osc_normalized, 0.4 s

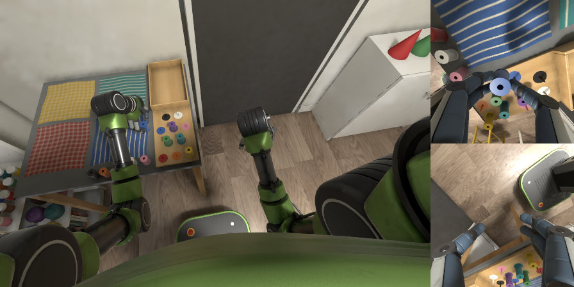R 418 -202 134, 0 0 -100, -87 50 0, 60, tips 0 -39 145, 12 38 146, -12 38 146. L 571 205 112, 0 1 -100, 88 -48 0, 22, tips 0 19 144, 12 -20 146, -12 -20 146. Base. Camera 94 -11 808, 43 -8 -90, -18 -98 0

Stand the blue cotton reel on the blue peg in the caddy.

[0.000, 0.000, 0.000, 0.000, 0.000, 0.000, 0.04, 0.000, 0.000, 0.000, 0.000, 0.000, 0.000, 0.000, 0.000, 0.000, 0.085, -0.185, -0.117, 0.005, 0.007, -0.036, 0.90, 0.000, -0.006, -0.003, 0.000, 0.007, -0.006, 0.000, 0.016, -0.007, 0.000, 0.000, 0.000]
